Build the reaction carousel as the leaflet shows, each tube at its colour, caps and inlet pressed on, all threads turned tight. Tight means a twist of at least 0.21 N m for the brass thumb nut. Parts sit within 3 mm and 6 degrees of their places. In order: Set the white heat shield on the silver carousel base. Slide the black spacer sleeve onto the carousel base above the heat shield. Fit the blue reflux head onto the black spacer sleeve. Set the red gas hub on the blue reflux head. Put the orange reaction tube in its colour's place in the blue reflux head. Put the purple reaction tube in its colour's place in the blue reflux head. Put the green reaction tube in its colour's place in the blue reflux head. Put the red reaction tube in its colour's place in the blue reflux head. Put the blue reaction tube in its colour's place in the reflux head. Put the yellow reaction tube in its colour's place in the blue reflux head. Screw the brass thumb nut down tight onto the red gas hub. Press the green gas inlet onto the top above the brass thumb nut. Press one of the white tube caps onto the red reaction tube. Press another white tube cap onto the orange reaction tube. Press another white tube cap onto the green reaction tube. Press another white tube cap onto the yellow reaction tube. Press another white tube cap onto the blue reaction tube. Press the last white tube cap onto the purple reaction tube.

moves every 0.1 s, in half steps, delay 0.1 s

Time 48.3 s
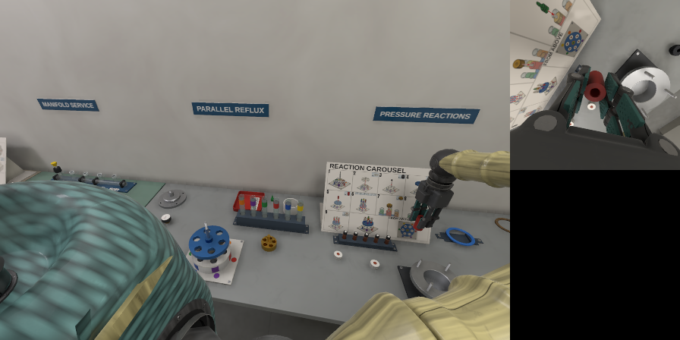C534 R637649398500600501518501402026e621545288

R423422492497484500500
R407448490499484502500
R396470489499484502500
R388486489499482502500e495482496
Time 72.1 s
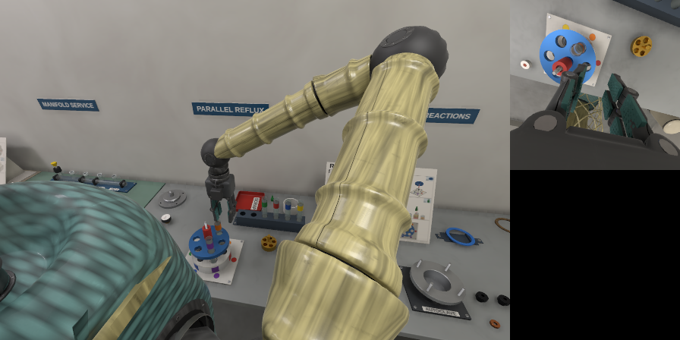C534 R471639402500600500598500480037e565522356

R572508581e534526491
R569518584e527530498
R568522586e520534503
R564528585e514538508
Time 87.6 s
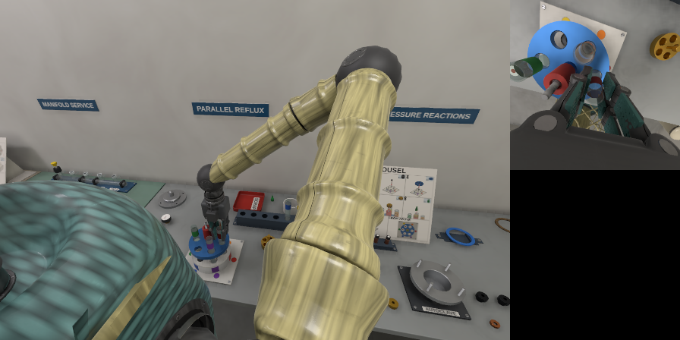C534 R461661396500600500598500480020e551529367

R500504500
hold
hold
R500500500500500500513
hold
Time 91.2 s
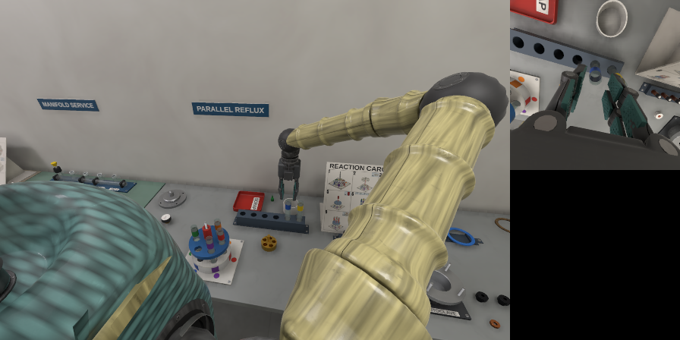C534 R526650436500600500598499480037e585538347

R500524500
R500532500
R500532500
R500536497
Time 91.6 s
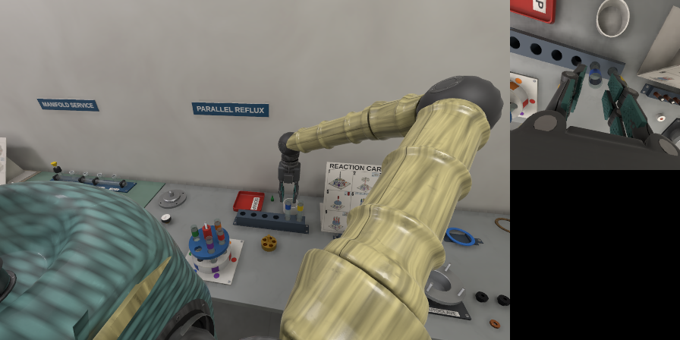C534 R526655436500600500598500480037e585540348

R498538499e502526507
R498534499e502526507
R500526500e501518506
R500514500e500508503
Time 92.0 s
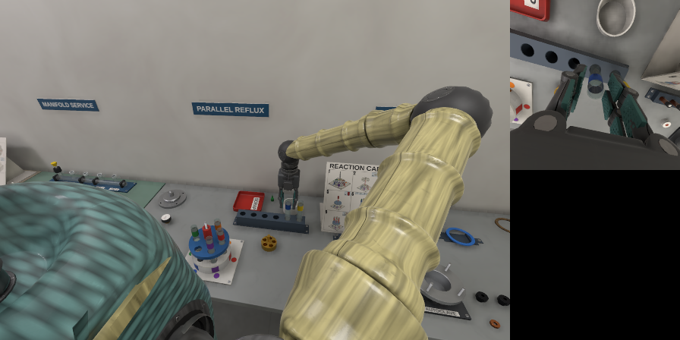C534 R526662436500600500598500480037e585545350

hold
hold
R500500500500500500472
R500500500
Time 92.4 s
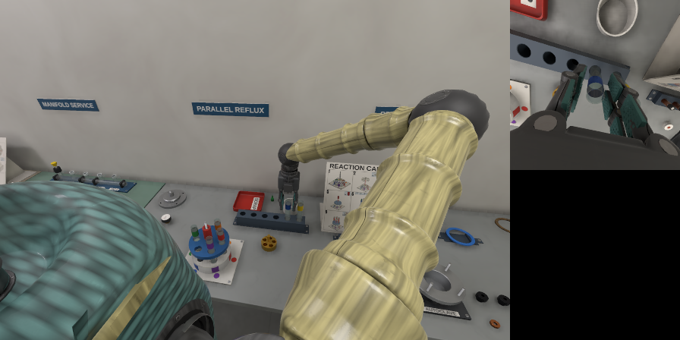C534 R526663436500600500598500480037e585545350

hold
hold
hold
hold
R498474499
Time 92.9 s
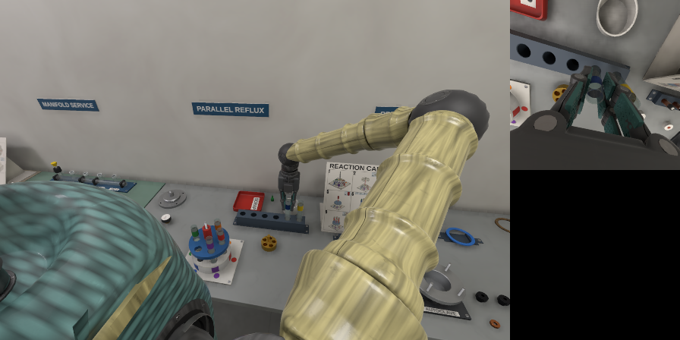C534 R527664436500600500598500480020e585545350

R498448499
R497418500
R495402496e508452473
R484398488
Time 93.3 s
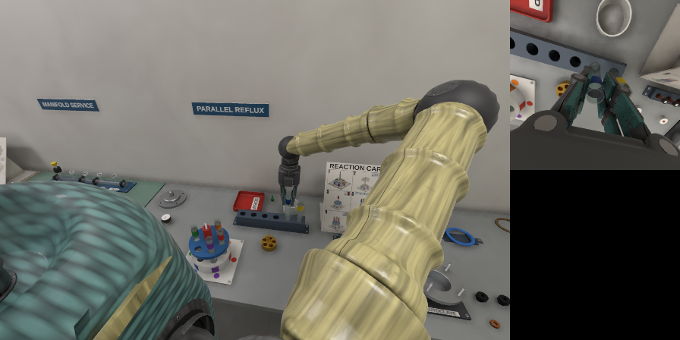C534 R526651436500600500598500480020e586537346

R468406473
R448422456
R432438444e494456481
R421452438
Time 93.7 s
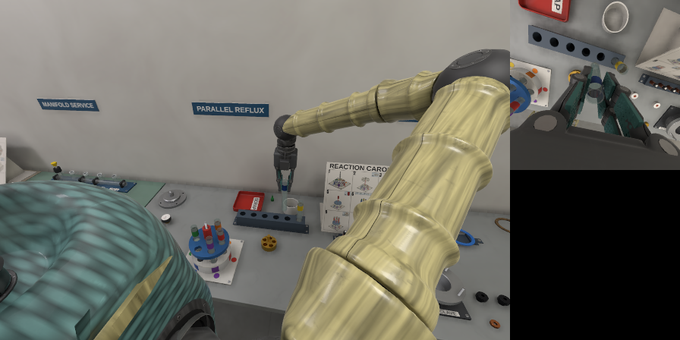C534 R520634430500600500598500480020e585527342

R418462436499500502500
R417466438e477464498
R414468438e474466501
R411470438e468466506
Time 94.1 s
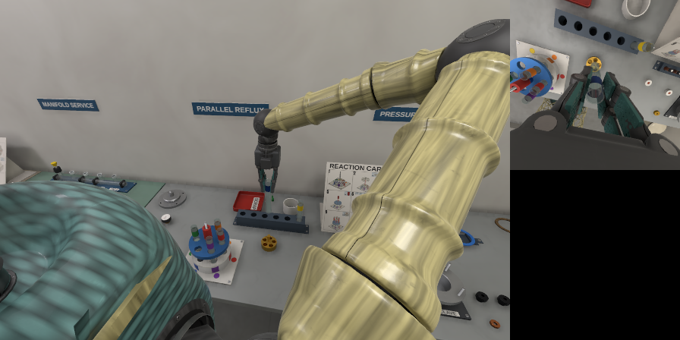C534 R501624415500600501598500480020e580517340

R410470440e463464510
R408472443e459466514
R408474446e452466517
R406478449e447468520
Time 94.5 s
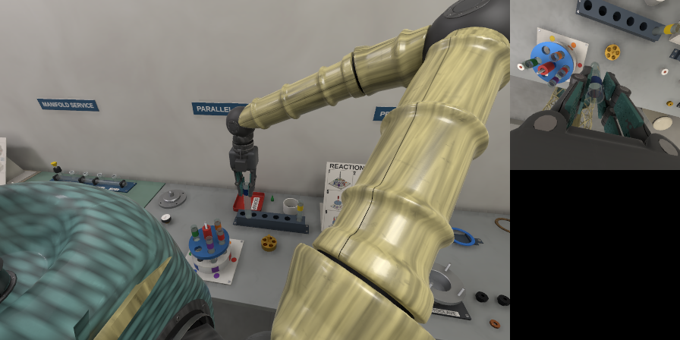C534 R481618403500600500598500480020e570508343

R404478451e440470523
R401482456e434474528
R397492460e426480532
R398512469e419490542
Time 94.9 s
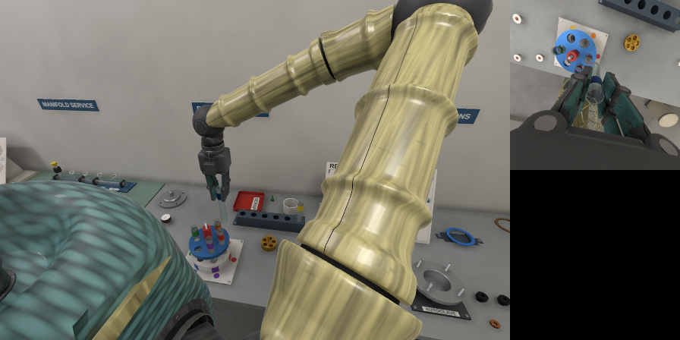C534 R461614392500600500598500480020e556502349

R406534479e418502549
R427554490e428516549
R451566498e445526544
R474558501e466526532
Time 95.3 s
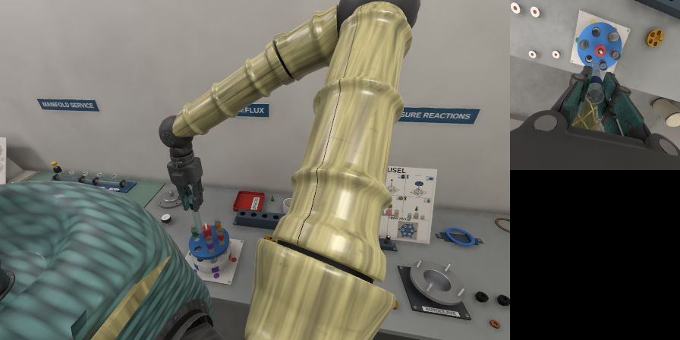C534 R444620389501600500598499480020e543503357

R487540500e482518521
R496520499e493510510
Re498502503
hold
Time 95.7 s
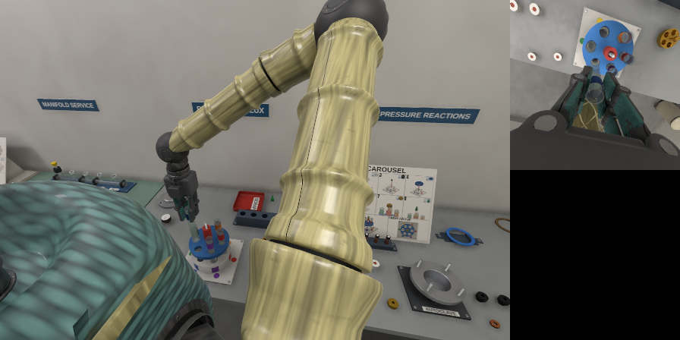C534 R440630389500600500598500480020e537507362

hold
hold
hold
R500520500
R501540498
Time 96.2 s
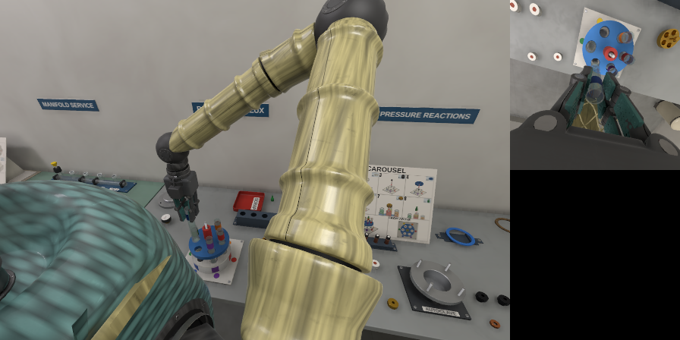C534 R440631389500600500598500480020e537508362

R500550497e487524518
R498546499e488524519
R500544500e487522518
R500546500e487522518
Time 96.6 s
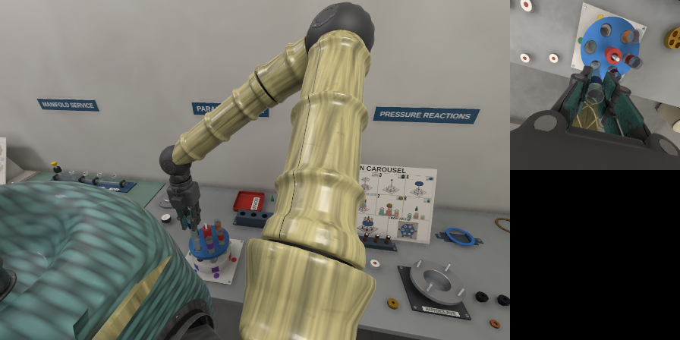C534 R440641389500600500598500480020e534513366

R500556497e482530521
R500564500e480532523
R500564500e480534523
R501556498e483532520
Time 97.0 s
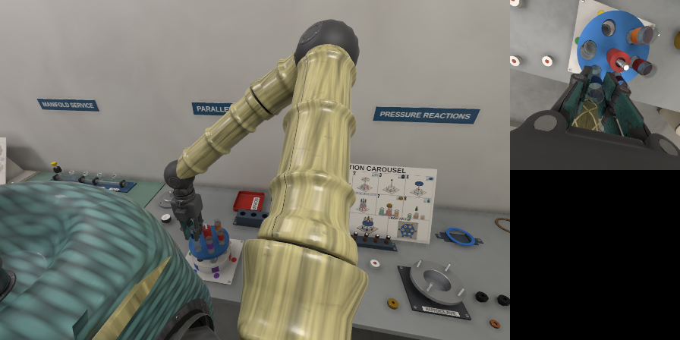C534 R440655389500600499598500480020e530520371

R500540500e486522515
R500528500e490516510
R500514500e494508505
Re499502502
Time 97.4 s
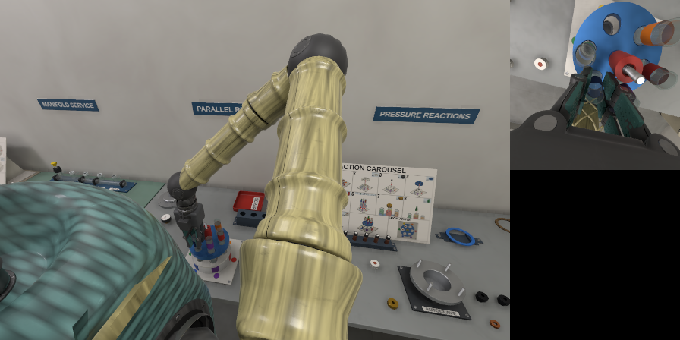C534 R440661389500600500598500480020e528523374

hold
R498500499
R498500499500500500513
hold
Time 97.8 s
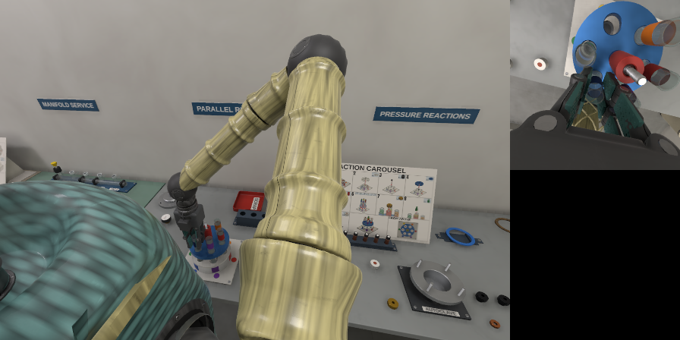C534 R440661389500600500598500480023e528523374

R500500500
hold
R500496500
R500476500
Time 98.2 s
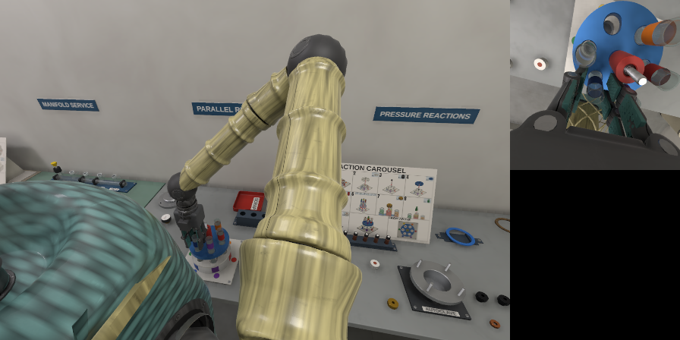C534 R440661389500600500598500480033e528523374

R502450501e516472482
R508426503e532462471
R521416508e545458464
R549426522e566466459
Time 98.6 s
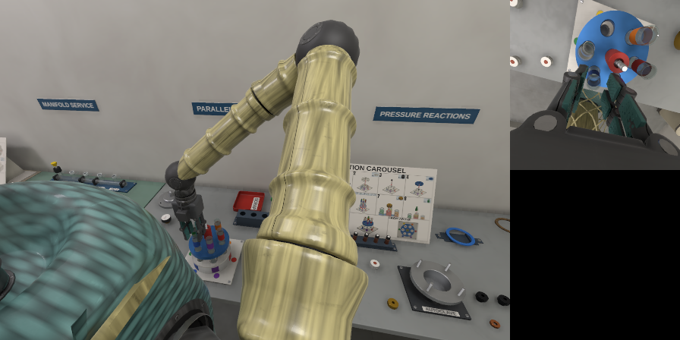C534 R442647390500600500598500480033e534515368

R578446533e582482457
R594468541e588496459
R600480543500500500504e584504461
R600488543e580510463
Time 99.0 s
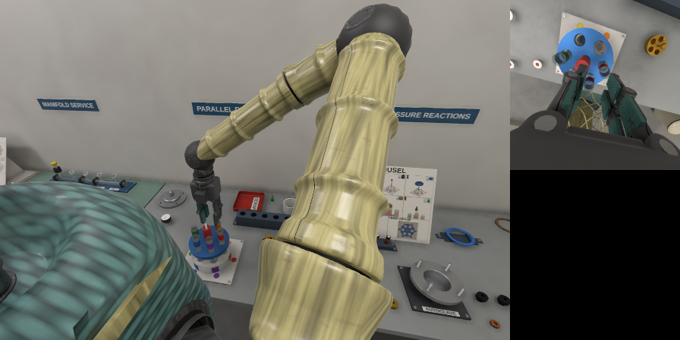C534 R461638397499600500598501480033e553513359

R600494543e575514464
R599500544e568516466
R601502546e562518467
R601506546e558522469
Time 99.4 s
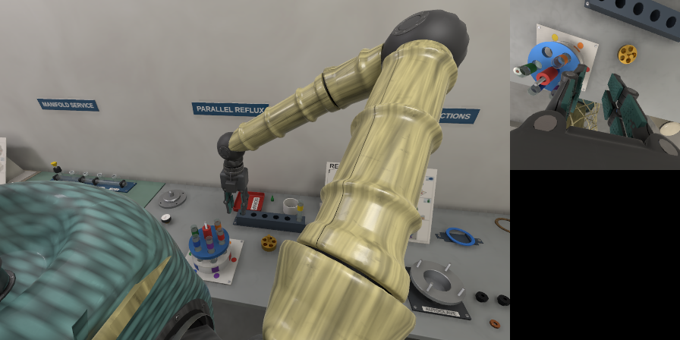C534 R480638406499600500598501480037e565516352

R598508546e554524471
R598512546e549526474
R598514546e544526475
R596518545e541528478
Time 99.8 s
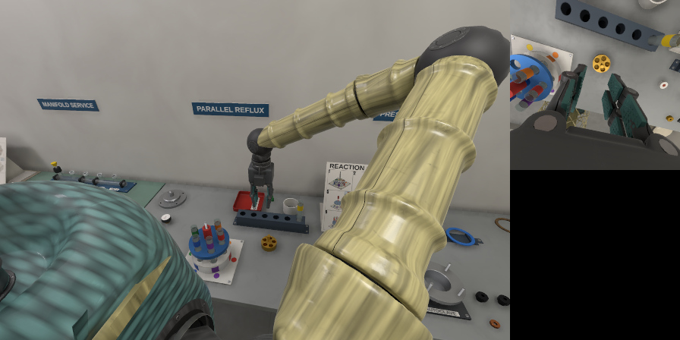C534 R504640417499600500598501480037e580523344

R596522545e536530482
R595524546e532532487
R592526547e527534490
R585526544e522534494
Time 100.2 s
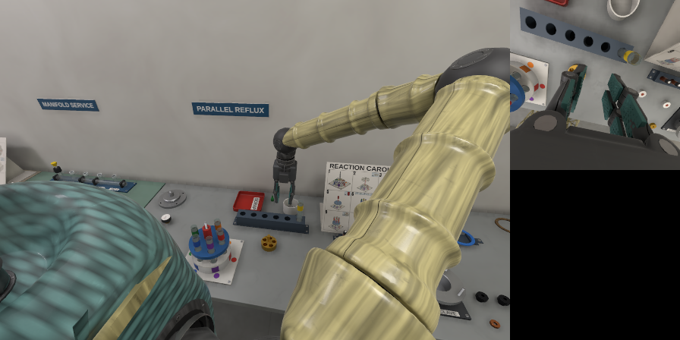C534 R525645427499600500598501480037e587530341

R574524538e518530496
R552518527e511522498
R534512518
R516506509
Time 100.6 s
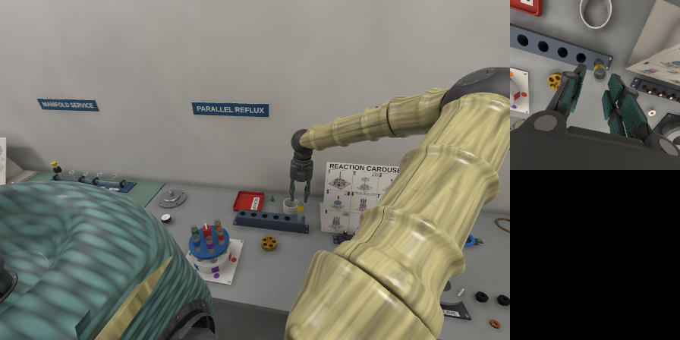C534 R538650433499600500598501480037e590535340

hold
hold
hold
R498510499
R499522502
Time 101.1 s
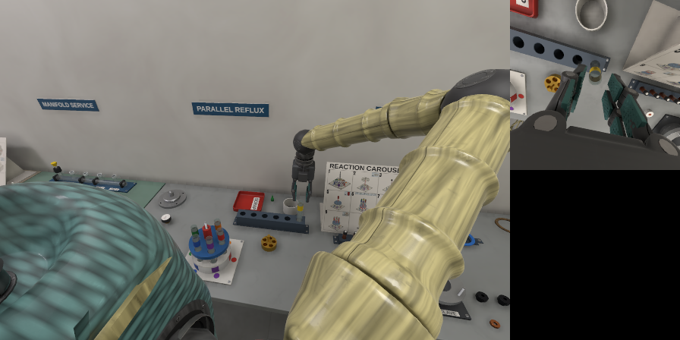C534 R539650433500600500598500480037e590536341

R499530502
R499532502
R498536499
R500538497e500522510
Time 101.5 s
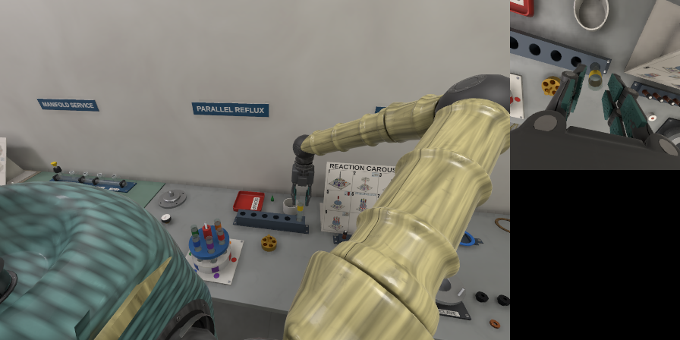C534 R539657434500600500598500480037e589539343

R500534497e500522510
R500526500e500516507
R500514500e499510504
hold
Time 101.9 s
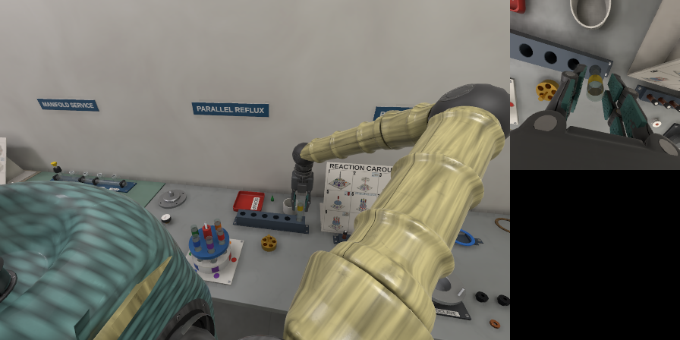C534 R539663433500600500598500480037e589543345

hold
R498498499500500500472
hold
hold
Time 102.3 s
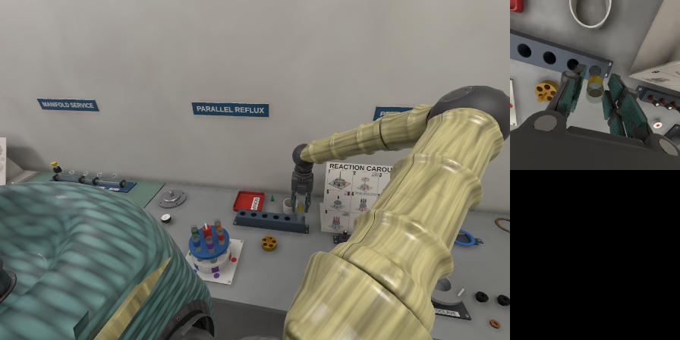C534 R539664433500600500598500480023e589542344

hold
hold
hold
R499476502
R499448502
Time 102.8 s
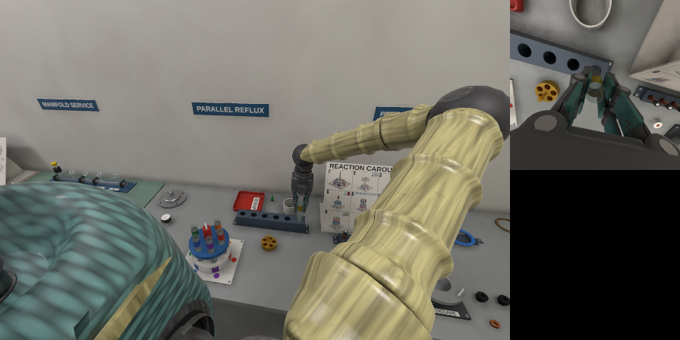C534 R539663433500600500598500480020e589542344

R499418502e504458478
R493402500e504454475
R470406503e491456488
R442422507e475460506
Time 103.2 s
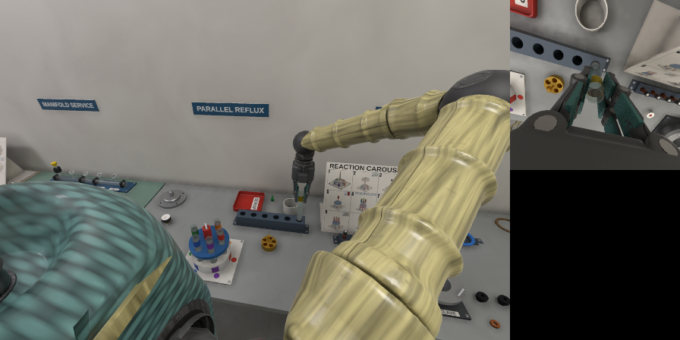C534 R538648433500600500598500480020e590534340

R417442508e460464523
R401454506e452468531
R396464502e449474534
R396470499e446476535
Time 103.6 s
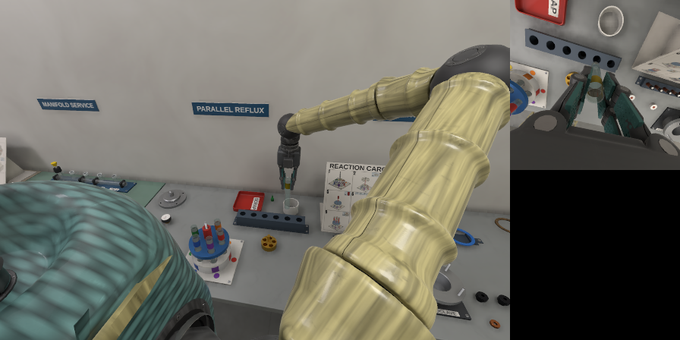C534 R519633435500600500598500480020e580525346

R394474498e444476535
R392478494e441478536
R391480488e443480532
R390484483e442482531
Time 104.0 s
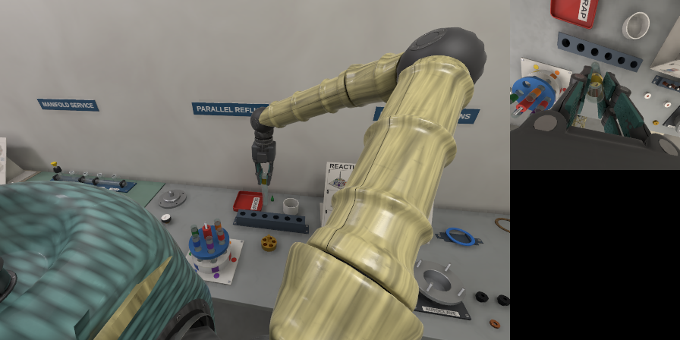C534 R497628434500600500598500480020e567520353

R393486480e440482530
R394490475e440482527
R397494468e441484526
R397496460e440484523
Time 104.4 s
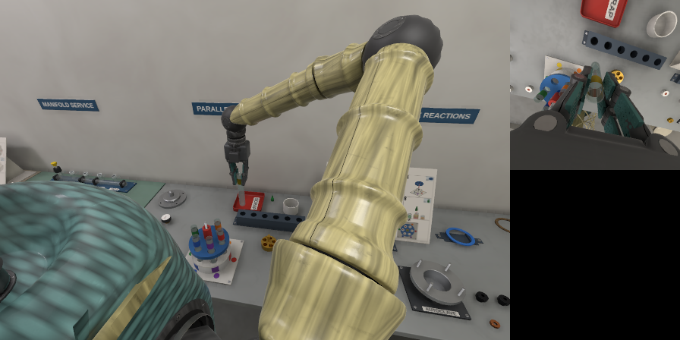C534 R473626429500600500598500480020e554516359

R402500451e443484520
R409508444e445484516
R423512442e453486512
R438516443e459490512
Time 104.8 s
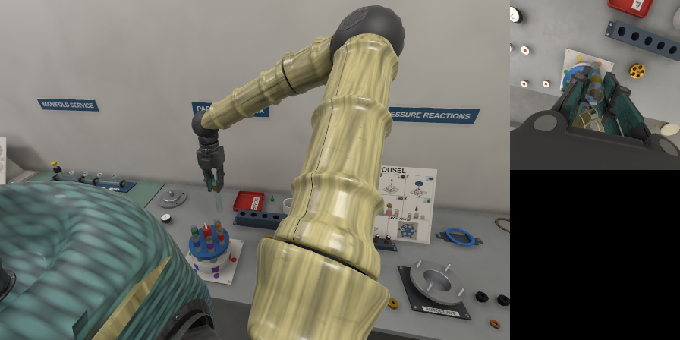C534 R453627419500600500598500480020e542512363

R456516455e471494508
R474512471e482498504
R488506486e493500502
Re499500502
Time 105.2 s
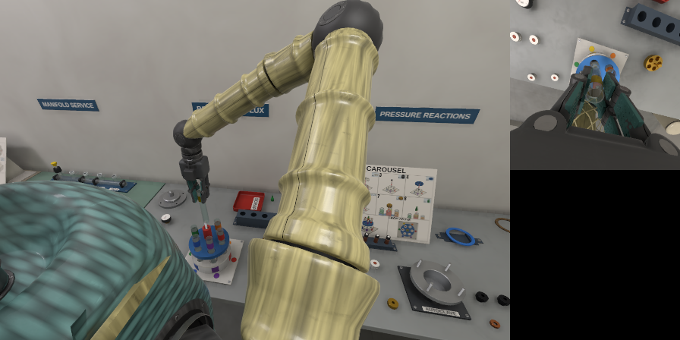C534 R444630410500600500598500480020e537511364

hold
hold
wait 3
R503500500
hold
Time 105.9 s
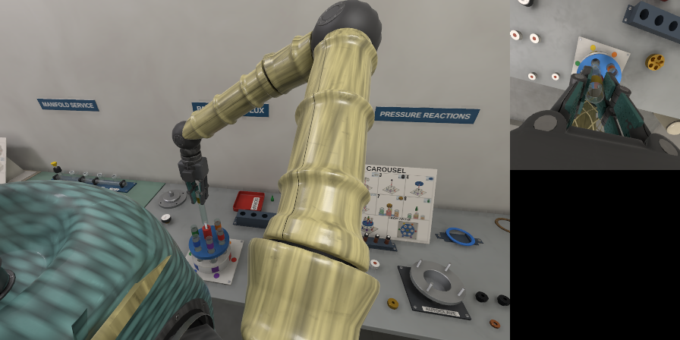C534 R444630410500600500598500480020e537511364

hold
hold
R498518499
R498538496
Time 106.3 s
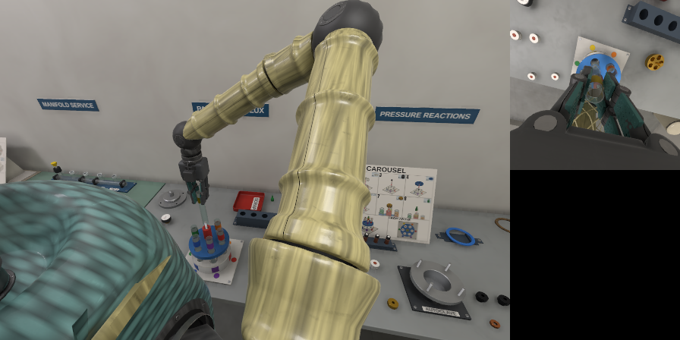C534 R445630410500600500598500480020e537511365

R498548496
R498546499e491524516
R500544500e492528517
R500546500e491526516
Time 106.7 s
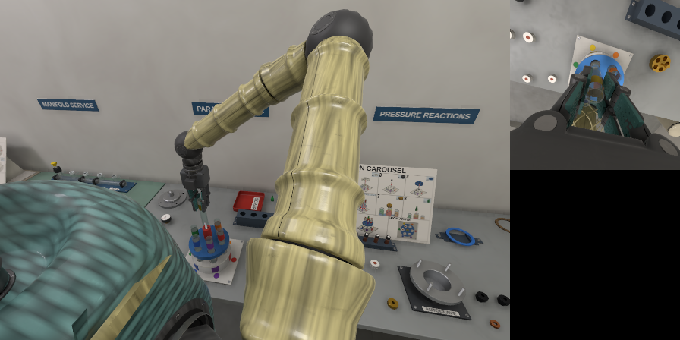C534 R444639410500600500598500480020e535515367

R498556499e486528519
R500564497e484534521
R500562500e484532521
R501554498e487530518
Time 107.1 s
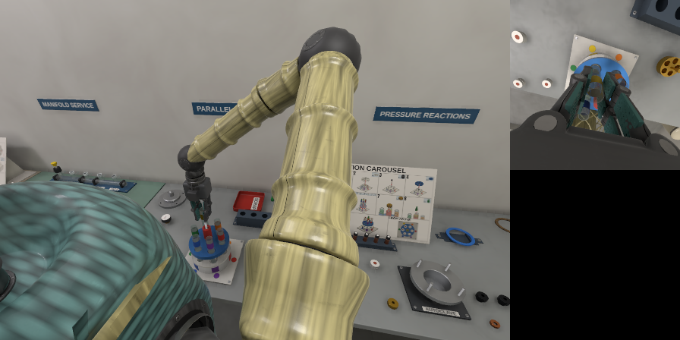C534 R444653410500600500598500480020e532523373

R501540498e488522513
R500528497e491516508
R500514500e494508505
Re499504502
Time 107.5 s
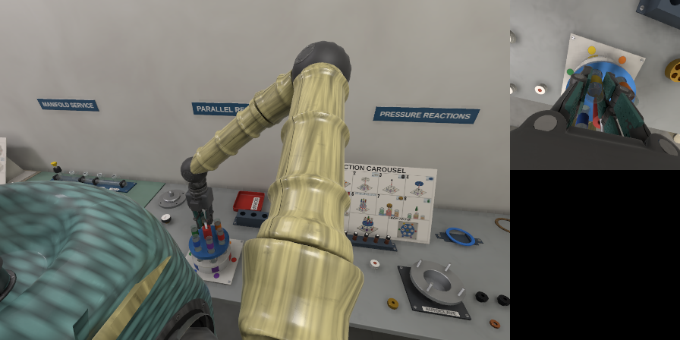C534 R444661409500600500598500480020e530527375

R500500500
hold
R500500500500500500513
hold
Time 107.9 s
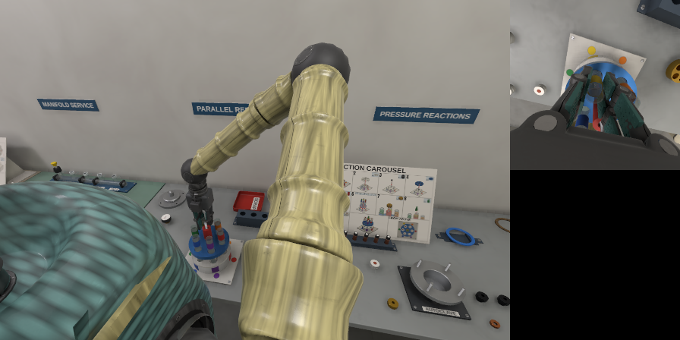C534 R444661409500600500598500480020e530527375

hold
hold
R498496499
R498474499
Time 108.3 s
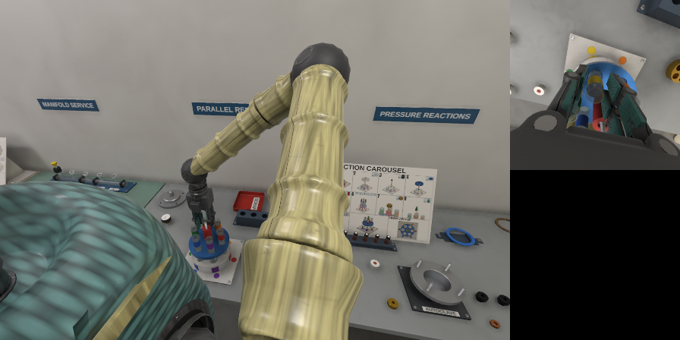C534 R445661410500600500598500480033e530527375

R503448500
R514424495e529458472
R530414490e546452462
R560430480e568456453
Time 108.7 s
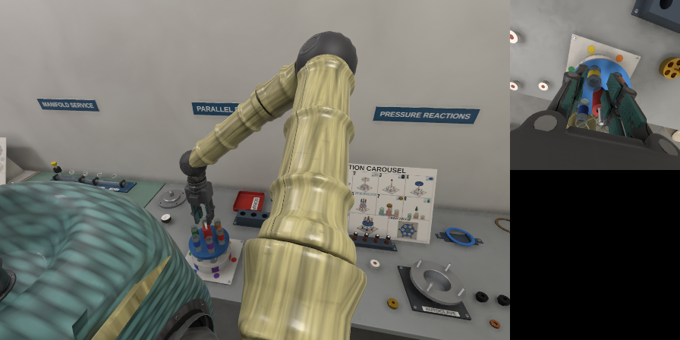C534 R446649409500600500598500480033e536518369

R588454469e582466447
R605476464e589476444
R608488463e590484443
R606498462e589490442
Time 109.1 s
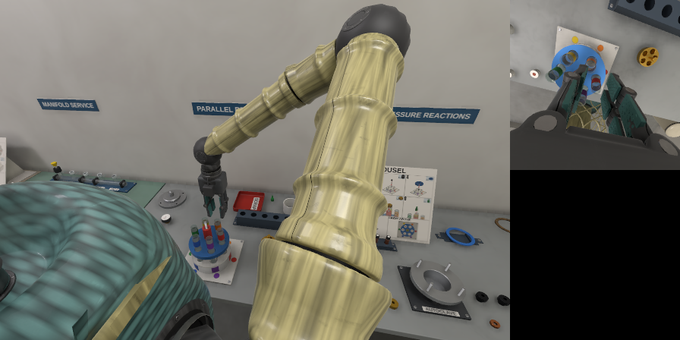C534 R465640402499600501598501480033e555512356

R604502461e584494441
R606504462e581498438
R606508462498500499515e581502436
R604512461e578506433
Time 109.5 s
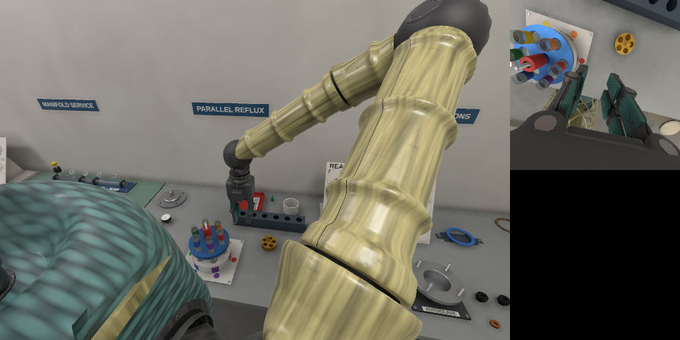C534 R488640394499600501598501480033e574511342

R604514461e577508430
R604514461e574512428
R604516461e571516426
R603520460e568520423
